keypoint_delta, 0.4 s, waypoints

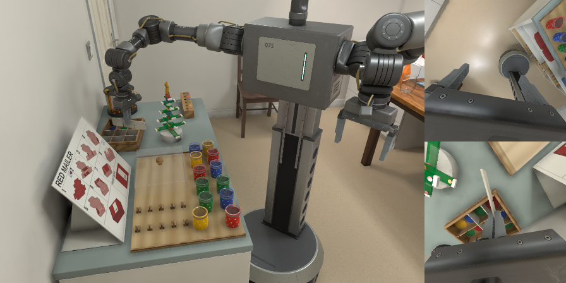R -390 651 1255, 0 100 0, -31 0 -95, 2. L 383 442 694, 0 100 0, -69 0 73, 110. Base. Camera 801, -1 52 85, 100 1 0

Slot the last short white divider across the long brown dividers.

R433509641492501499506501506 L500500500
